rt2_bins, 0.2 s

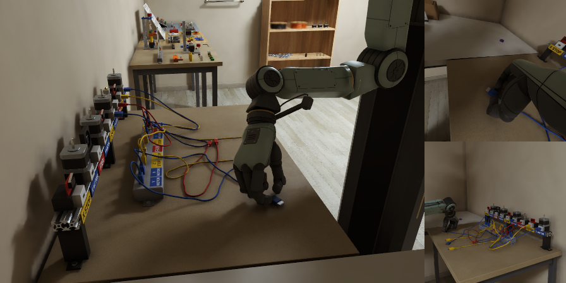R 438 100 7, -16 31 -94, 90 44 -1, 12, tips 22 34 129, 23 79 131, 8 53 89, -13 48 80. Base. Camera 834 571 434, -42 -80 -43, -88 47 -1

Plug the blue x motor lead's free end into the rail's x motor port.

0 127 129 123 128 128 128 243 128 131 128 128 124 128 128 128 128 128 128 128 128 128 128
